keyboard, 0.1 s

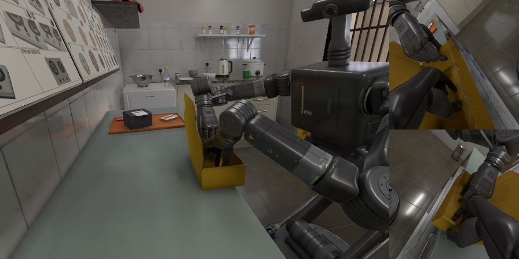R 59 305 711, -1 100 3, 19 4 -98, 8, tips 16 32 123, 16 65 124, 6 43 72, -10 40 64, -22 39 58. L 73 333 585, -7 100 -1, 28 1 -96, 9, tips 15 -30 124, 16 -65 125, 7 -44 72, -10 -41 65, -21 -39 59. Base. Camera 1169, 0 33 95, 100 1 0

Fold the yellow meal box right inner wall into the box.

R> f1 w1 i1 x5 thumb 0 1 -1 L> z7
